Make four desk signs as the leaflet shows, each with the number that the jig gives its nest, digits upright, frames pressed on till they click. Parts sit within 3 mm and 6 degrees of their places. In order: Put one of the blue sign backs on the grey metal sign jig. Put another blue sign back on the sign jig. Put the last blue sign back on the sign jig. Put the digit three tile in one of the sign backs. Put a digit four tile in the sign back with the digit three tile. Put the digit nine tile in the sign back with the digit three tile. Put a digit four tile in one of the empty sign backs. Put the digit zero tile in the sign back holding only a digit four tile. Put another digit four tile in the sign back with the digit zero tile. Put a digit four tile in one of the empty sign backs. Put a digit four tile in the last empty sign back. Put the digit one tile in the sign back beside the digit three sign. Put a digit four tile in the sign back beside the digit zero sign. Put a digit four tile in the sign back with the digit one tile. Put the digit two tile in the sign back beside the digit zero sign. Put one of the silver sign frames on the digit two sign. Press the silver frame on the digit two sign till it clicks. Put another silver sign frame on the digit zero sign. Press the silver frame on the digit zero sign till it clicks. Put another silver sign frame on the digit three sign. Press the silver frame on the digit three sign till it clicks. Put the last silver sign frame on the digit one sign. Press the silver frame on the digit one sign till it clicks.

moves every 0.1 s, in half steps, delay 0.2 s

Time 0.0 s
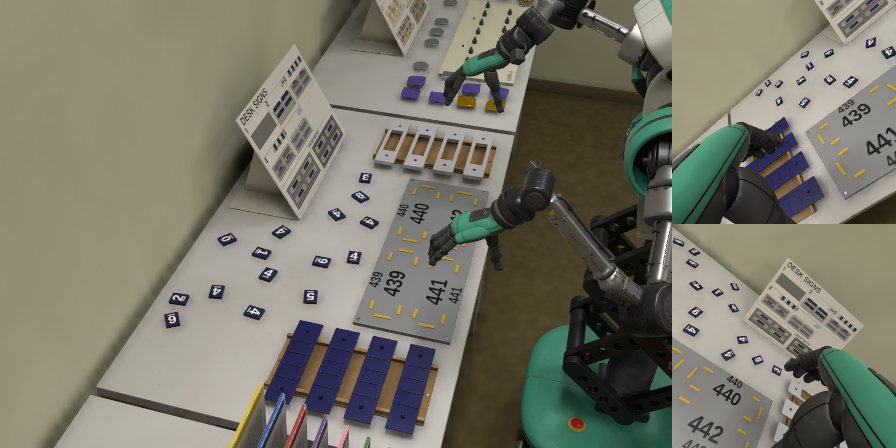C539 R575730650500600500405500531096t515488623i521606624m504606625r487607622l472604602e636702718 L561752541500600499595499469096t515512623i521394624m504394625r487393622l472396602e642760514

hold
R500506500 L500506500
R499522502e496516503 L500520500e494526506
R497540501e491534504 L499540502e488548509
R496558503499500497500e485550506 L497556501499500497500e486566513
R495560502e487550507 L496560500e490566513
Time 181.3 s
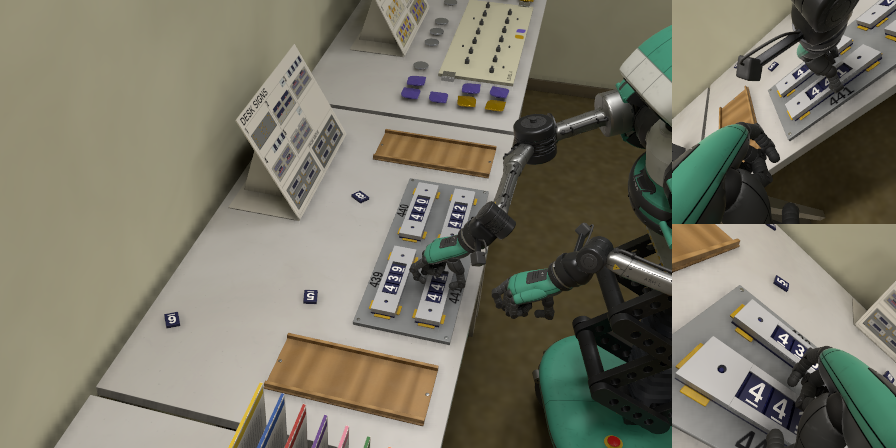C539 R553806580500600499404500528030t516515609i516578609m506543574r490540565l479539559e614756652 L590785536500600500596500473030t516484607i516422608m506457574r490460566l479461560e686739485

Rt500501500i500498500r500499500
R500500500t500502499i500498499r500500499
R500506500t500501500i500499500r500500501
R500512500i500501500e500498500
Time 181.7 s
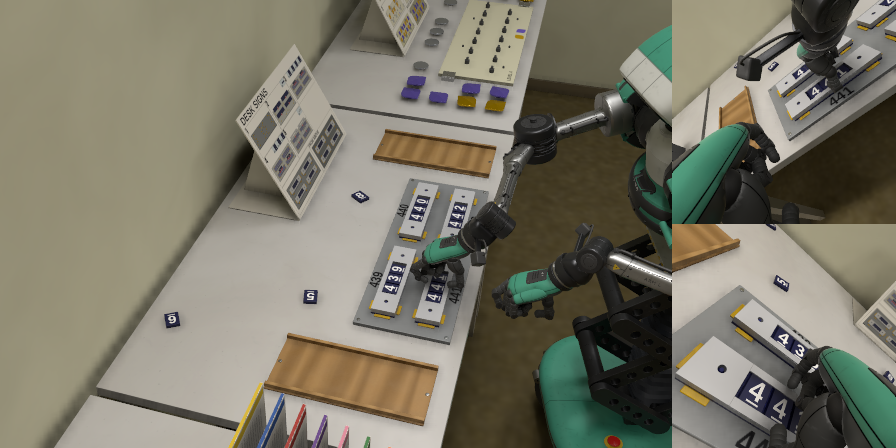C539 R553806580500600499404501528025t516519607i516574608m506543574r490540566l479539560e614756652 L590785536500600500596500473030t516484607i516422608m506457574r490460566l479461560e686739485

R500516500i500501500
R499516502
R502522501t501499500i500501501r500500499
R499526502
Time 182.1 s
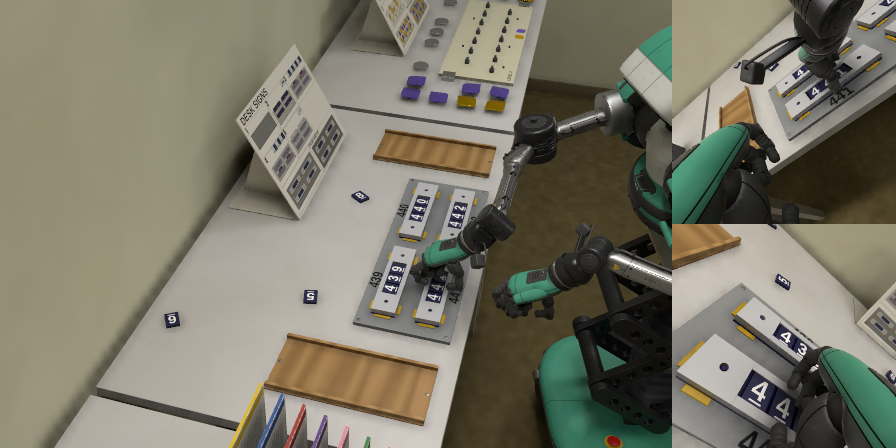C539 R553807580500600499404500528024t516520606i517574607m506543574r490540567l479539560e614756652 L590785536500600500596500473030t516484607i516422608m506457574r490460566l479461560e686739485

R499526502
R499526502i500501502
hold
R499520502t501498501i499501503
R499510502
R499500502
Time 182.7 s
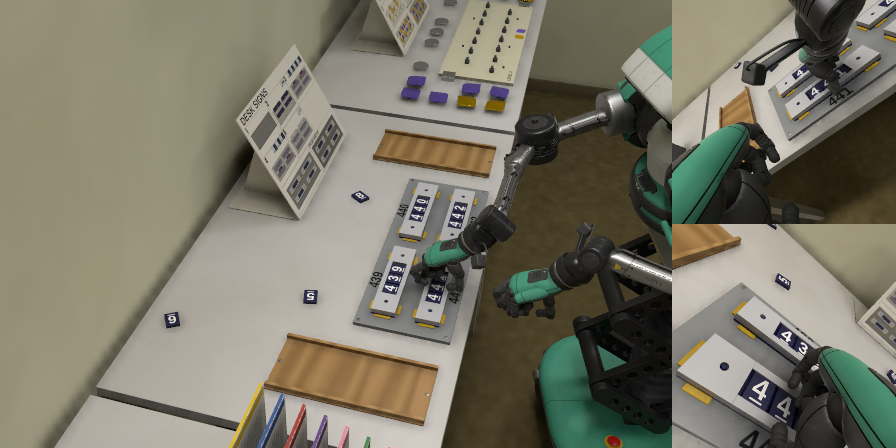C539 R554808580500600498404500528024t516520606i517574606m506543574r490540566l479539560e614756652 L591785536500600500596500473030t516484607i516422608m506457574r490460566l479461560e685739485

R500488500i499502503
R502484501t501499501i499502503
Rt500501500i500501501
Ri500499499
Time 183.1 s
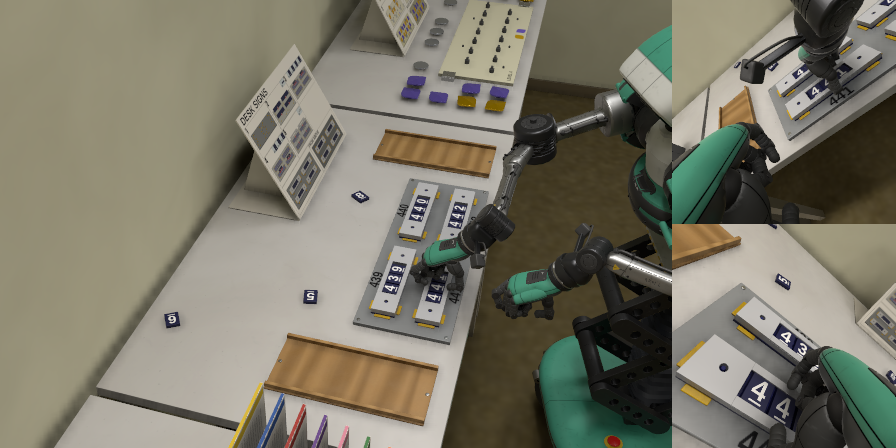C539 R553807580500600499404500528025t517518606i516574608m506543574r490540566l479539560e614756652 L590785536501600500596500473030t516484607i516422608m506457574r490460566l479461560e685740485

Ri500499498
hold
R500498500t499497500i500503499
R500486500t499492506i499508506
R500470500t499488512i499513514
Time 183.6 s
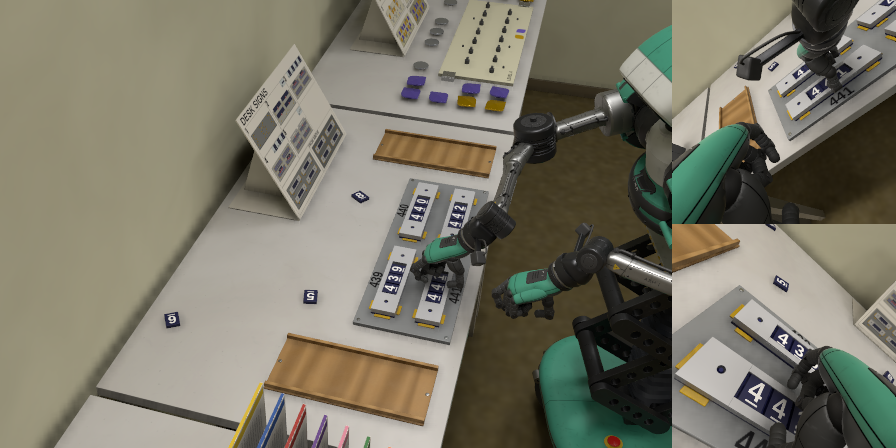C539 R553806580500600499404500528025t517519607i516575608m506543574r490540566l479539560e614755652 L590785536500600500596500473030t516484607i516422608m506457574r490460566l479461560e686739485

R500450500t500489515i499511515e495468502
R500432500t499494510i500505508e492448502
R499412502i500501502e493436501
R499402502t499499501e496428500
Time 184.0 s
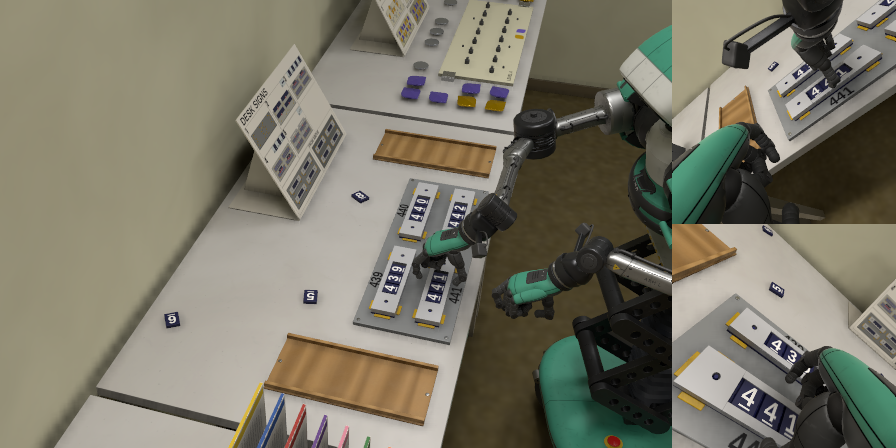C539 R553799580500600499404500528045t516506621i515589623m506543574r490540566l479539560e614753652 L590785536500600500596500473030t516484607i516422608m506457574r490460566l479461560e686739485

R500404500e501434498
R502418501e503442495
R502438501e504454497
R500458500e504466497
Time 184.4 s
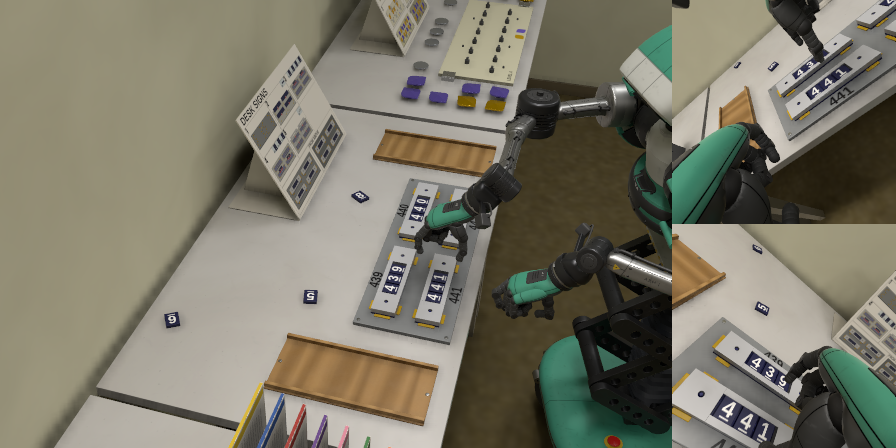C539 R553780580500600499404500528046t515505623i515589624m506543574r490540566l479539560e613739653 L590785536500600500596500473030t516484607i516422608m506457574r490460566l479461560e686739485

R500480500
hold
R500498500
hold
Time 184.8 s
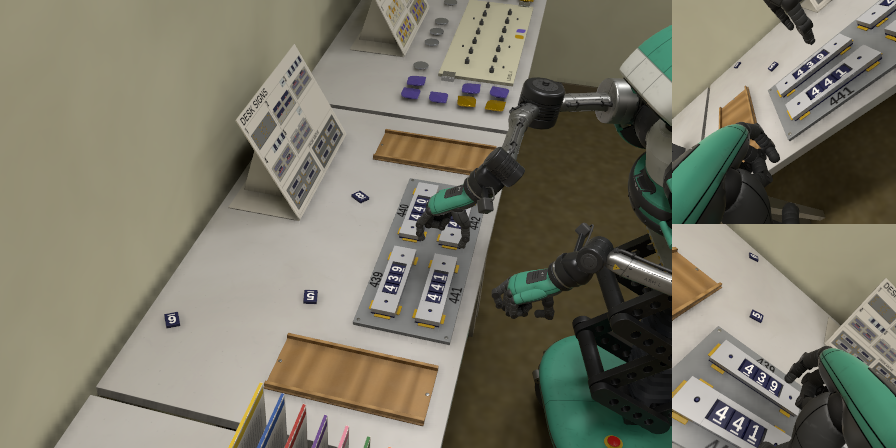C539 R554773580500600499404501528047t515505623i515589624m506543574r490540566l479539560e613732652 L590785536500600500596500473030t516484607i516422608m506457574r490460566l479461560e686739485

hold
hold
hold
hold
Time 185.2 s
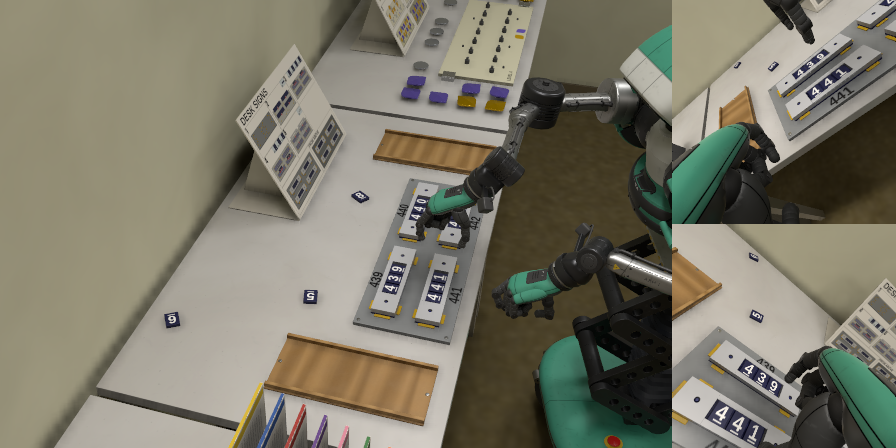C539 R553773580500600499404501528047t515505623i515589624m506543574r490540566l479539560e613732652 L590785536500600500596500473030t516484607i516422608m506457574r490460566l479461560e686739485

hold
hold
hold
hold
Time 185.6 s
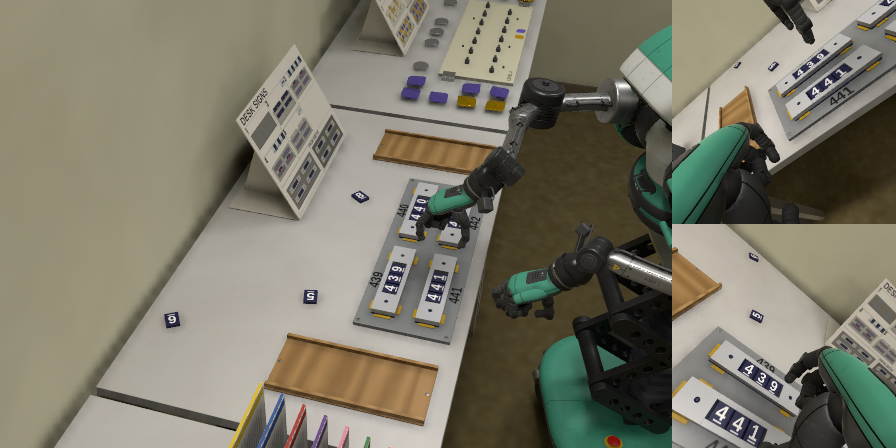C539 R553773580500600499404500528047t515505623i515589624m506543574r490540566l479539560e613732652 L590785536500600500596500473030t516484607i516422608m506457574r490460566l479461560e686739485

done
